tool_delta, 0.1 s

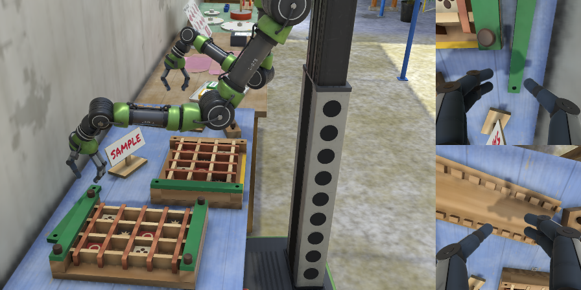R -180 764 1984, 1 100 0, 98 0 18, 48, tips 0 -33 145, 12 32 147, -12 32 147. L -409 803 1300, 0 100 0, -98 0 21, 47, tips 0 33 146, 12 -31 146, -12 -31 146. Base. Camera 914, 0 47 88, 100 -1 0

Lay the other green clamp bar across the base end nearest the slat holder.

R500500501500500500501t500501500i500500500m500499500 L500502505500500500501t500500500i500500500m500500500 B500500500
